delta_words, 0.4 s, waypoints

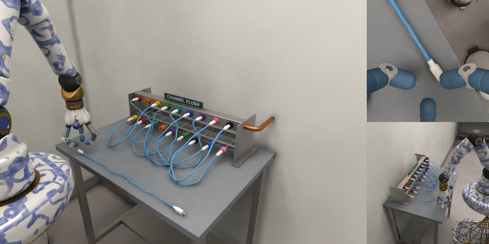R -392 469 847, 0 100 -1, -98 0 18, 29, tips 0 -22 133, 20 11 132, -19 11 132. Base. Camera 511, 0 41 91, 100 0 0

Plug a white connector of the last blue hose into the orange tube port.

R left 3 down 44 ccw 1 close 1t500499500i500500500m500500500 B500500500
